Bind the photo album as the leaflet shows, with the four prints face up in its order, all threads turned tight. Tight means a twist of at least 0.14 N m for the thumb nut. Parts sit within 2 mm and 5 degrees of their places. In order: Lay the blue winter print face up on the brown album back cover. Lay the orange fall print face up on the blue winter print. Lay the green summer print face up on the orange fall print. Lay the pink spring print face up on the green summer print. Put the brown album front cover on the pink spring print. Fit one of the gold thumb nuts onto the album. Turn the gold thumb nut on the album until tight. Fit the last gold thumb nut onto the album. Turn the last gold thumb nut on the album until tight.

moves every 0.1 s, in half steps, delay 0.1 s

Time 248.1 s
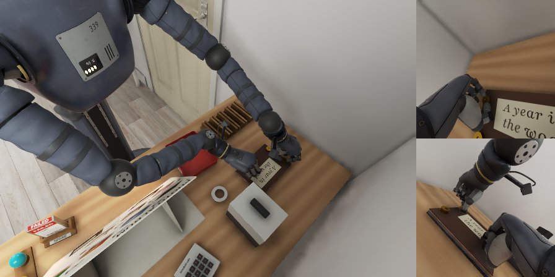C556 R551682334548585479577448464000t521544580i517551625m506544575r490540566l478539560e451630302 L582683347500600500403500524007t518469606i518437608m506456565r490459558l479459553e516621419

L502508496500584502500t501482490r499499499
L502508496498576502500i504518489m500499499l500499499
L502508496498570502500r500498499
L502508498500566500500t502483490e517476488
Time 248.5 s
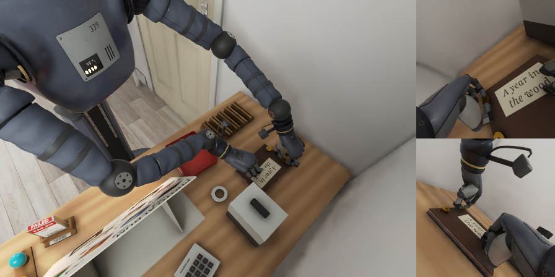C556 R551682334548585479577448464000t521544580i517551625m506544575r490540566l478539560e451630302 L582683347500600500435500576007t518469607i518437608m506455563r490458557l478458551e521615427

L502508498500564500500
L502508498500564502500
L502508498502568502500
L502508498502568502500
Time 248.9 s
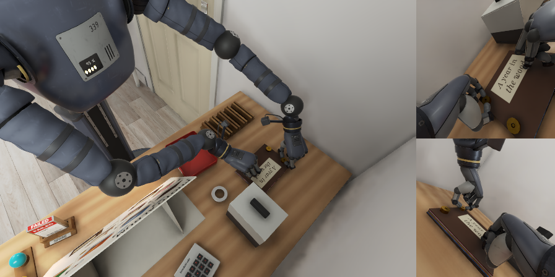C556 R551682334548585479577448464000t521544580i517551625m506544575r490540566l478539560e451630302 L582683347500600500485500599007t518469607i518437608m506455563r490457556l478458551e524611418

L502506498500550502500
L500506498
hold
hold
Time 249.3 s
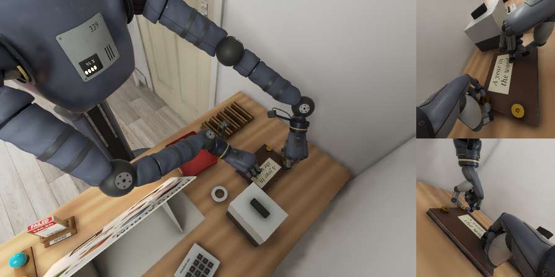C556 R551682334548585479577448464000t521544580i517551625m506544575r490540566l478539560e451630302 L582683346500600500506500600008t518469606i518438608m506455563r490457556l478458551e525608408

Ri501494498 Lt500489494i502512493
L502508498500498500500t500497499i501503499
L502508500500492500500t500501500i500499500
Ri501494498 L502508500502482500500t500503500i499497500
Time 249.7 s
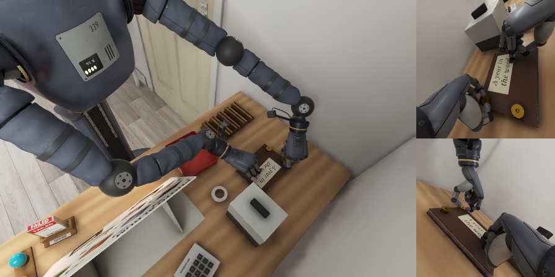C556 R551682334548585479577448464000t521544580i517551625m506544575r490540566l478539560e451630302 L582683346501600499504500600008t518469606i518437608m506455563r490457556l478458551e525609410

L504508500502462502500t500505502i499496500
L504506500502444500500t500506501i499494500m500500501r500500501l500500501
L504504500500436500500t500503500i500496500m500501505r500503503l501502503
L502502500498438500500m500502507r500502506l501503504
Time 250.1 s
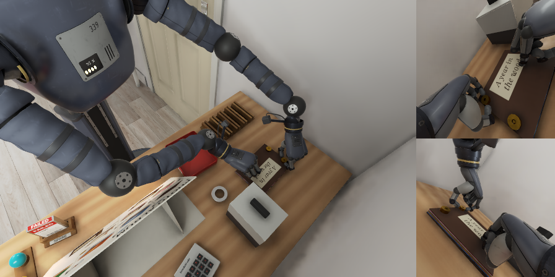C556 R551682334548585479577448464000t521544580i517551625m506544575r490540566l478539560e451630302 L582684347500600501474499597016t518475608i517432608m506455564r490457557l478458551e524611419

L502504498498438500500m500501507r500501504l500501503
L502504496500438502500m500500506r500500503l500501502
L502504496500436502500r500500502l500500502
L504504500500434500500m500500503r500500502
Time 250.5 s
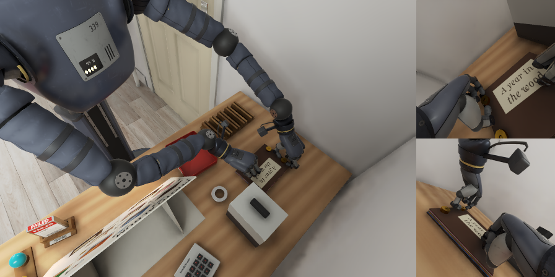C556 R551682334548585479577448464000t521544580i517551625m506544575r490540566l478539560e451630302 L582684347500600500429499571016t518475607i517431608m506457573r490459562l478461556e522613427

L504504500500426500500r500500502l501500502
Ri501494497 L506504499500412500500m500500501r500500502
L504504496500400500500r500500502l500500502
L504504498502396500500r500500502l500500502
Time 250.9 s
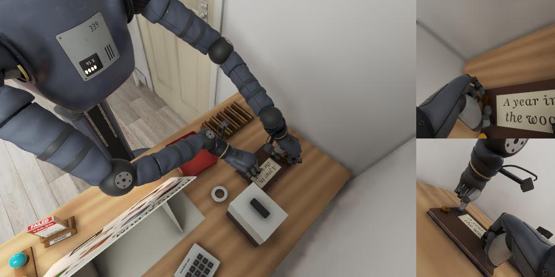C556 R551682334548585479577448464000t521544580i517551625m506544575r490540566l478539560e451630302 L582684347500600499403500525016t518475607i517431608m506457574r490459564l479461558e519618423

L504506498502396500500e488510404
L502504498502398500500
L502504498502406500500
L502504496502420502500
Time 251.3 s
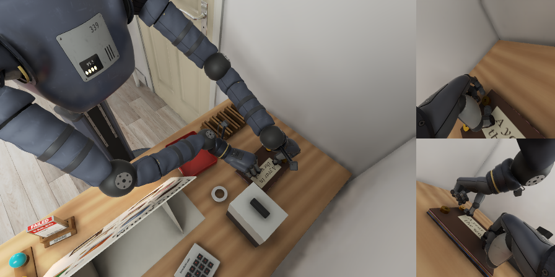C556 R551682334548585479577448464000t521544580i517551625m506544575r490540566l478539560e451630302 L582684347501600499417500444016t518475607i517431608m506457574r490459566l478461559e515620399

L502504496502432502500
L502504498502446502500
L500504498502470500500
hold
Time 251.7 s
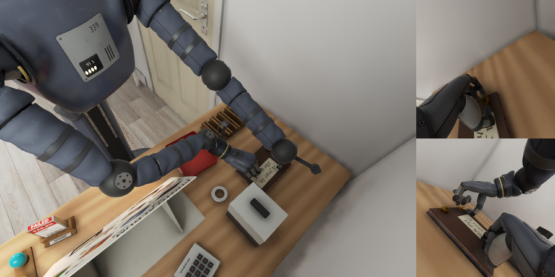C556 R551682334548585479577448464000t521544580i517551625m506544575r490540566l478539560e451630302 L581683347500600500443500418016t518475607i517431608m506457574r490459566l478461559e514613383

hold
hold
L504506500500502502500t500495500i500506500
L504506498
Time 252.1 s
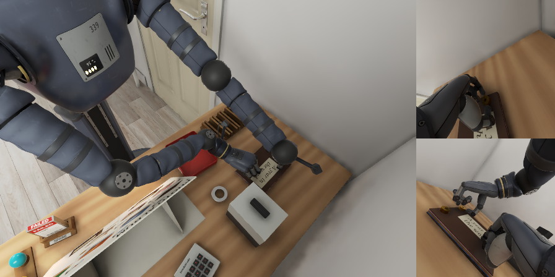C556 R551682334548585479577448464000t521544580i517551625m506544575r490540566l478539560e451630302 L581683347500600500444500417015t518474607i517432608m506457574r490459566l478461559e513612382

L504506498500504502500i501506500
Li501506500
L504504500500502500500i500501499
L504504498500502500500t500499498i501505497m500500499
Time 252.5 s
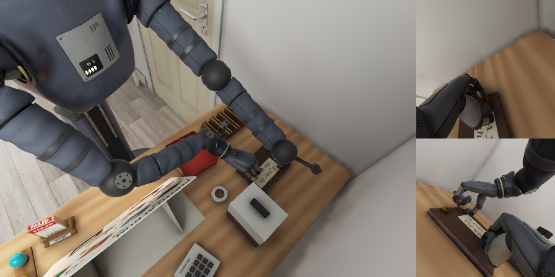C556 R551682334548585479577448464000t521544580i517551625m506544575r490540566l478539560e451630302 L581684347500600500443500418009t518471607i518437609m506457574r490459566l478461559e513613383

L504506498502504500500t501489494i503513492m500500497r500500498l500500498
L504504498502508500500t502481490i504520488r500500497l501500497
Ri501493497 L504504496500520500500t502479489i504520487m500500497
L504504496500538502500t502477488i503523486m500500497r500500497l501499497
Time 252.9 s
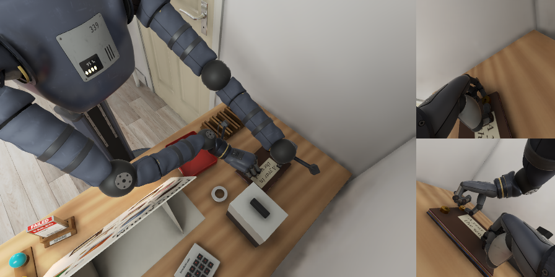C556 R551682334548585479577448464000t521544580i517551625m506544575r490540566l478539560e451630302 L581684347500600500439501421007t518470606i519438608m506457572r490459563l479461557e513614384

L506504499500568502500i504522486m500500497r500500497e510534596
L506504499500594500500t503479488i505522486m500500497l500500498
L504506498500606500500t503480489i504521487m500500497r500500497l500500498
L504506498500606502500t503481490i504519488m500500497l500500498
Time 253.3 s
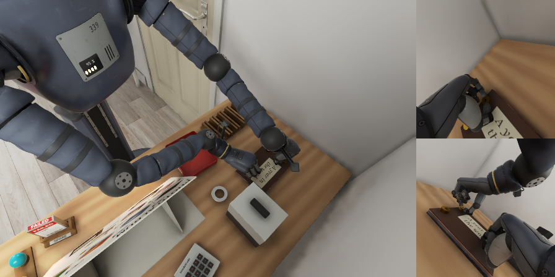C556 R551682334548585479577448464000t521544580i517551625m506544575r490540566l478539560e451630302 L582683347500600500403500475007t518469607i518438609m506457567r490459560l479460554e516622409

L504506498500606502500t502483491i504519489m500500497r500499497l500499498e518484596
L504506498500606502500i504518490m500500497l500499498
Ri501494497 L502506498498594502500t502484491i504517490m500499498
L502506498498582502500r499499498l500499499
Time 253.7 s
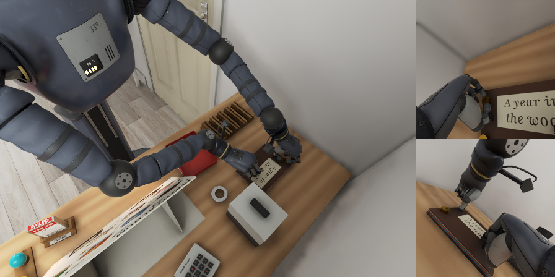C556 R551682334548585479577448464000t521544580i517550625m506544575r490540566l478539560e451630302 L582683347500600501409500542007t518469607i518438609m506457564r490459557l478459552e519618423

L502506498500574502500t501485492m500499499
L502506498500566500500i503516491m500499499r499499499
L502506498500560500500e517474490
L502506498500560502500r500499500
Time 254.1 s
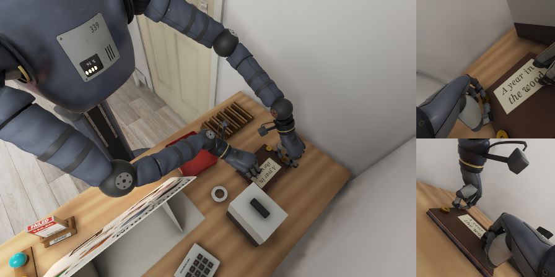C556 R551682334548585479577448464000t521544580i517550625m506544575r490540566l478539560e451630302 L582684347501600500448500585008t517469607i518438609m506455563r490458556l478458551e523611426

L504506498502562502500t502486492
L504506498502566502500
L504506498500568502500
Ri501495498 L502506498498556502500
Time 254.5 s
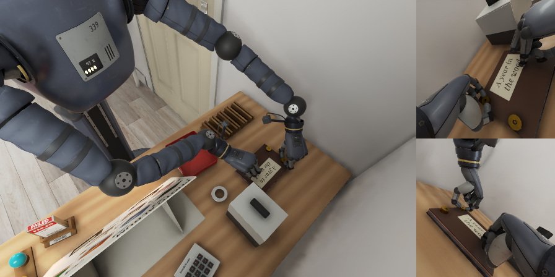C556 R551682334548585479577448464000t521544580i517550625m506544575r490540566l478539560e451630302 L582684346500600501487499599008t518469607i518438609m506455563r490457556l478458551e524610419

L502504500500530500500
Ri501495498
Ri501495498
Ri501495498
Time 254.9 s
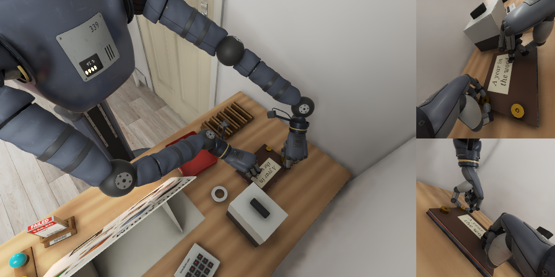C556 R551682334548585479577448464000t521544580i517550625m506544575r490540566l478539560e451630302 L582684346500600500507500600008t518469607i518438609m506455563r490457556l478458551e525608408

Ri501495498 Lt501492496i502509496
Ri501495498 L502506500500498500500t500499500i500501500
Ri501495498 L502506500500494500500t500501500i500499500
L504506500500490500500t500503500i499497500
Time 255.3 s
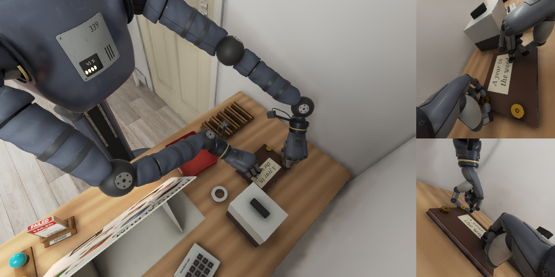C556 R551682334548585479577448464000t521544580i517551625m506544575r490540566l478539560e451630302 L582684346500600500505500600009t518470607i518437609m506455563r490457556l478458551e525609410

Ri501495498 L504506500502476500500t500505501i500497499
Ri501495498 L506506501502454500500t499506501i499494499m500501502r500501502l500501501
Ri501495498 L504504500500440500500t500503499m500501506l501502503e501502570
L504502500498438500500t500501499i500497500m500502507r500502506l501502505
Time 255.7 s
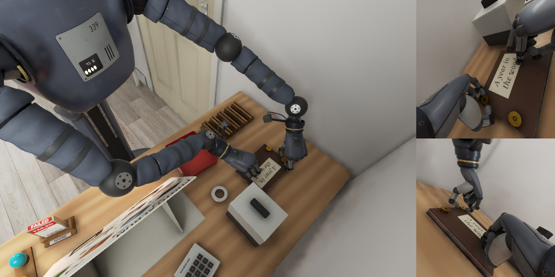C556 R551682334548585479577448464000t521544580i517551625m506544575r490540566l478539560e451630302 L582684347500600501481499598016t517475608i517432608m506455564r490458557l478459552e524610417

Ri501495498 L502504498498440502500m500501507r500501504l500500504e498500540
Ri501495498 L502504498500442502500i500501500m500500506l500500502
Ri501495498 L502504498500440502500r500500502l500500502
Ri501495498 L504504498500438500500r500500502
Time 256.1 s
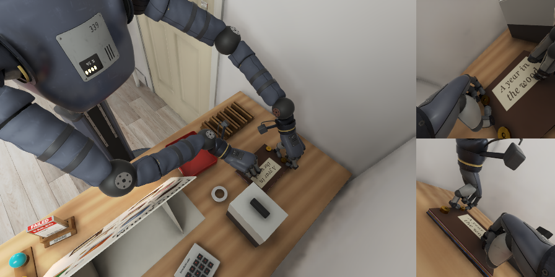C556 R551682334548585479577448464000t521544580i517551625m506544575r490540566l478539560e451630302 L582684347500600501441499581017t517475607i517431608m506457573r490459562l478460556e524610426

L504506498500438500500m500500501r500500502
L504504498500428500500r500500502l500500502
L504502498500414500500r500500502
L504504496500404500500l501500501
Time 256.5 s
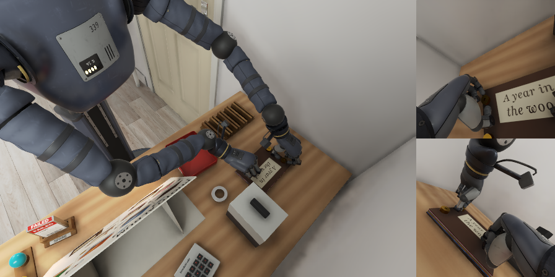C556 R551682334548585479577448464000t521544580i517551625m506544575r490540566l478539560e451630302 L581684347500600500406500533016t517475607i517431608m506457574r490459565l478460559e520616424

L504506498502398500500r500501501l501500501
L504506498502396500500
L502504498502396500500e487498390
L502504498502406500500
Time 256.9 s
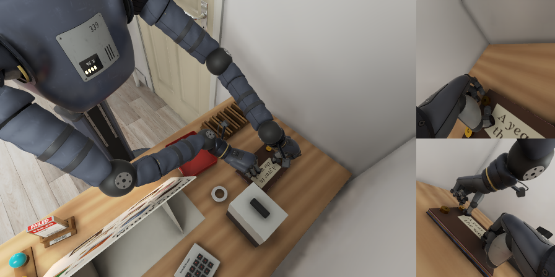C556 R551682334548585479577448464000t521544580i517551625m506544575r490540566l478539560e451630302 L582684347500600499405500468016t517475607i517431608m506457574r490460566l479460559e517620410

L502504498502422500500
Ri500495498 L502506498502432502500
L502504498502444502500
L502502498502470502500
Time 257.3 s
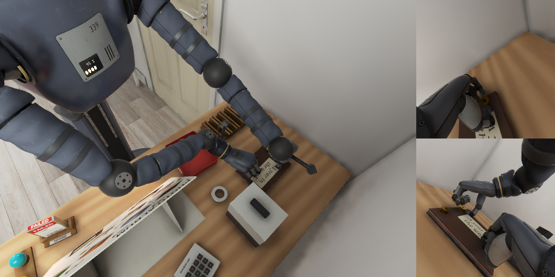C556 R551682334548585479577448464000t521544580i517551625m506544575r490540566l478539560e451630302 L581684347500600500441500419016t517475607i517431608m506457574r490460566l479460560e514613383

L502504498
L504504500
hold
hold
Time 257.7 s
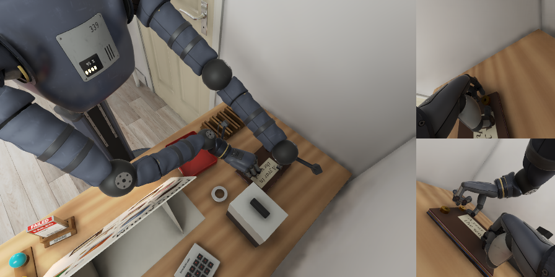C556 R551682334548585479577448464000t521544580i517551625m506544575r490540566l478539560e451630302 L581684347500600500444500417016t517475607i517431608m506457574r490460566l479460560e514611381

L504506498500502500500t500495500i501505500
hold
L504504498500502500500i501506500
L504504498500504500500t500498500i500506500
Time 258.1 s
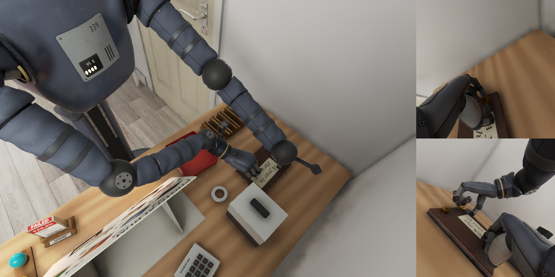C556 R551682334548585479577448464000t521544580i517551625m506544575r490540566l478539560e451630302 L581684347500600500443500418010t517471607i518436608m506457574r490460566l479460560e514612382

Li500501500
L504504498500502502500t500499498i501504497
L502504498500504502500t501490494i503512492m500500498r500499498l500500498
L504504498500508500500t502481490i504520487m500500497r500500497
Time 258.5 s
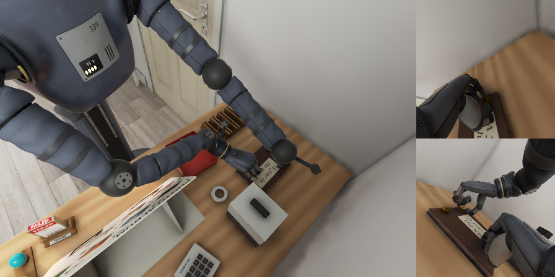C556 R551682334548585479577448464000t521544580i517551625m506544575r490540566l478539560e451630302 L581684347500600500441500419008t518470606i518438607m506457574r490460565l479460559e514613384

L504504496500520500500t502479489i504521487m500500497l501500497
L506504499500538500500t503478489i504523487m500500497r500500497
L506506499500568500500t503478488i504523486m500500497r500500497l501499498e513532594
L506506499500592500500m500500497l500500498
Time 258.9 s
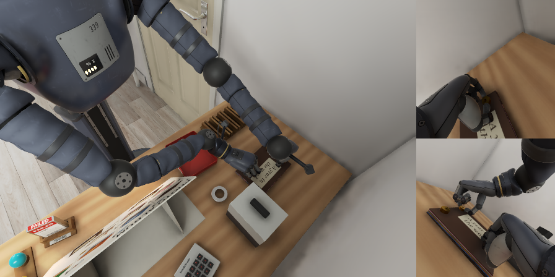C556 R551682334548585479577448464000t521544580i517551625m506544575r490540566l478539560e451630302 L581683347500600500426500433007t517470607i518438608m506457570r490460562l479460556e515616391

L504508498500606502500t503480488i505521486m500500497r500500497l500500498
L504508498500608502500t503481490i504520488m500500497l500500498
L504508498500608500500t502483490i504519488m500500497r500499497l500499498e518482596
L504508498500606500500t502484491i504518489m500500497l500499498e522468577
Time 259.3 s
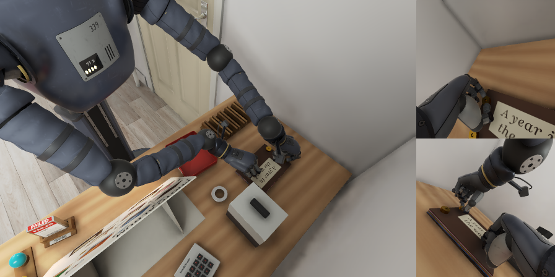C556 R551682334548585479577448464000t521544580i517551625m506544575r490540566l478539560e451630302 L582683347500600500401500515007t517469607i518438609m506456566r490460559l479460553e519618420

L502508498500594502500t502485492i504517490r500499498l500499498
L502508498500580502500m500499498l500499498
L502508498500572502500t502486492r500499499
L502508498500566502500i504516490m500499499
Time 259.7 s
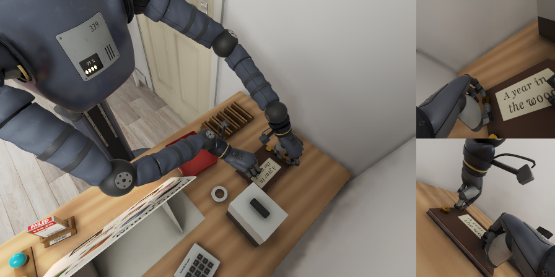C556 R551682334548585479577448464000t521544580i517551625m506544575r490540566l478539560e451630302 L582683347500600500429500571008t517469607i518438609m506456563r490459557l478458551e523611427

L502508498500560502500r499499499e515480491
L504508498500558500500t502486493r499499499e510488481
L504508498500558500500r499498499
L504506498500562502500
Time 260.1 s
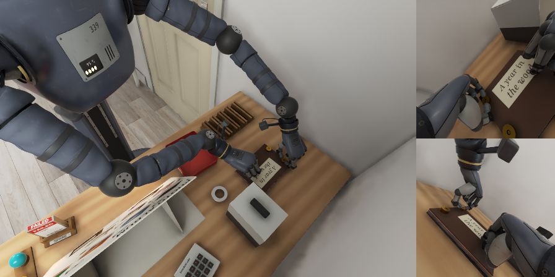C556 R551682334548585479577448464000t521544580i517551625m506544575r490540566l478539560e451630302 L582684347501600500466500594008t518469607i518438609m506455563r490458556l478458551e525609423

L504506498500566502500
Ri501495498 L504506498500562502500
Ri501495498 L502506498500538500500
Ri501495498
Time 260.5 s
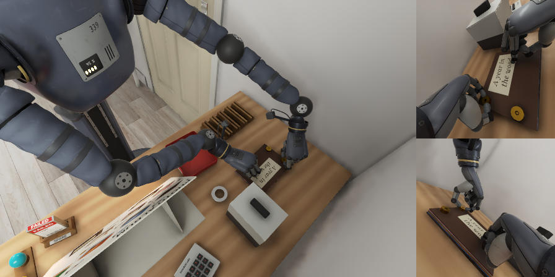C556 R551682334548585479577448464000t521544580i517551625m506544575r490540566l478539560e451630302 L582684346500600500505500600008t518469607i518438609m506455563r489457556l478458551e525608411

hold
hold
Ri501495498 Lt501490495i502512494
Ri501495498 L502506500500496502500t500497499i500504499
L504506500500490502500t500501500i500499500
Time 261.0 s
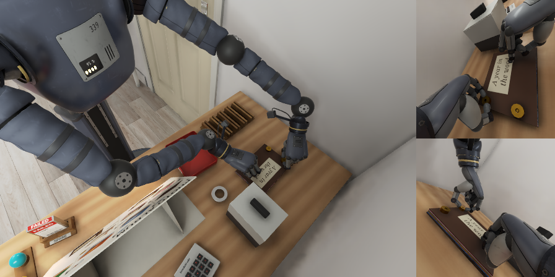C556 R551682334548585479577448464000t521544580i517551625m506544575r490540566l478539560e451630302 L582684346500600500507500600008t517469607i518438609m506455563r489457556l478458551e526608409

L504508500502482500500t500503500i500498500
L504508500502462500500t500505501i500497499
L504506500500444500500t500505501i499495500m500500501
L504502500498440500500t500504499i499494499m500501505r500501502l500501501
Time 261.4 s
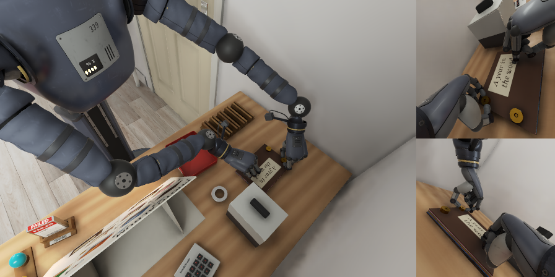C556 R551682334548585479577448464000t521544580i517551625m506544575r490540566l478539560e451630302 L582684347500600501491499600012t517472607i518436609m506455563r489457556l478458551e525609415

L502504500500442500500t500501499i500496499m500502507r500502506l501502505
L502504498500442500500i500499499m500502508r500502504l500502504
L502504496500442502500m500500506r500502506l501501506
L504504498500442502500m500499504r500501505
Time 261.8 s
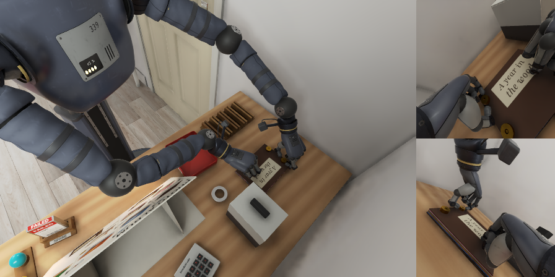C556 R551682334548585479577448464000t521544580i517551625m506544575r490540566l478539560e451630302 L582684347500600501445500584016t517475606i517431608m506457571r490459560l478460555e525608427

L504504498500440500500r500501505l501500504
L504504498500436500500r500500502
L504504498500422500500m500500501r500500501
L504504498500406500500
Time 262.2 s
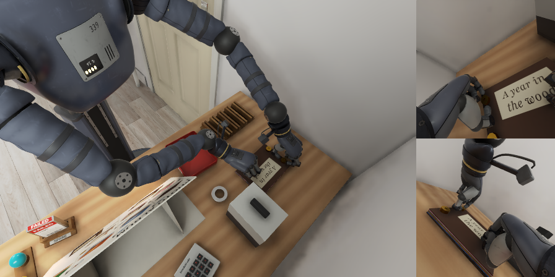C556 R551682334548585479577448464000t521544580i517551625m506544575r490540566l478539560e451630302 L581684347499600500413499550016t517475606i517431608m506456573r490460565l479461559e522613425

L504504498500398500500e483528432
L504504498502396500500
L504504498502396500500
L502506498502398500500
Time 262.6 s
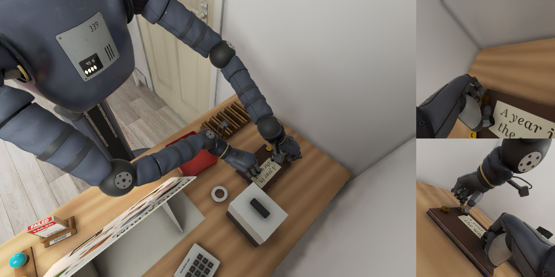C556 R551682334548585479577448464000t521544580i517551625m506544575r490540566l478539560e451630302 L581684347500600499403500477016t517475606i517431608m506456574r490460566l479460559e518618408

L502504498502412500500
L502504496502428500500
L502504498502436502500
L502504498502458502500
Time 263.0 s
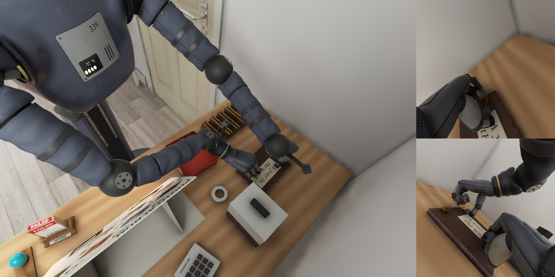C556 R551682334548585479577448464000t521544580i517551625m506544575r490540566l478539560e451630302 L582684347501600499430500429016t517475606i517431608m506456574r490460566l479460559e516615391

L502504498
hold
L504506500500500500500
hold
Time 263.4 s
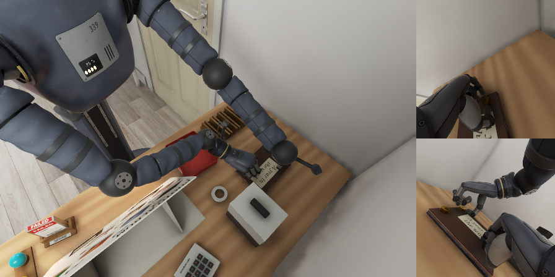C556 R551682334548585479577448464000t521544580i517551625m506544575r490540566l478539560e451630302 L581684347500600500444500417016t517475606i517431608m506456574r490460566l479460559e514611382

Lt500498500i500502500
Lt500490500i501510500
L504504498500502502500t500496499i500504499m500500499
Lt500501500i500501500m499500500
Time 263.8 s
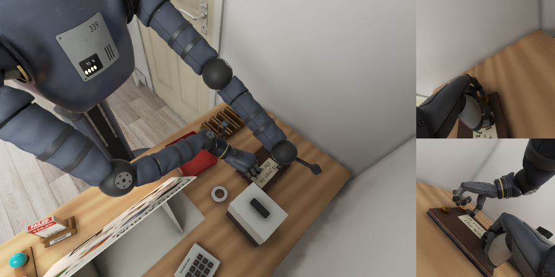C556 R551682334548585479577448464000t521544580i517551625m506544575r490540566l478539560e451630302 L581684347500600500444500417009t517470607i518436608m506456574r490460566l479460559e514611382

L504504498500502500500t500499498i501505497
Ri500495498 L504504498502504500500t501489495i502514494m500500498r500500498l500500498
Lt502480490i504521488m501500497r500500497
L504504498500504502500t502480490i504520488m501500497l501500497
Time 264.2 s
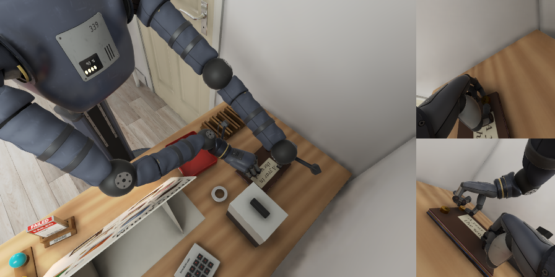C556 R551682334548585479577448464000t521544580i517551625m506544575r490540566l478539560e451630302 L581684347500600500442500418008t517470606i518438607m506457573r490460565l478460558e514611382

L504504498500506500500t503478488i505522487m500500497r500500497
L504504498500516500500m500500497r500500497l501499498
L504506498500532500500i504522486m500500497l501500498e512522558
L506506499500562502500m500500497r500500497l500500498
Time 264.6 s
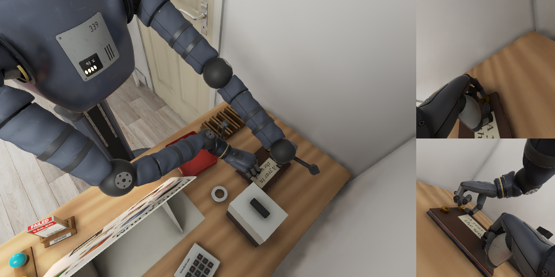C556 R551682334548585479577448464000t521544580i517551625m506544575r490540566l478539560e451630302 L581684347500600500435500424007t517469607i518438608m506457569r490460561l479460556e516615390

L506506499500590502500t503480489i505521487m500500497l500500498
L506506501500604500500t503481489i504520488m500500497r500499497l500500498
L506506499500608500500t503482489i504519488m500500497l500499498e517496612
L504508498500608502500t502482490m500499498r500499498l500499498
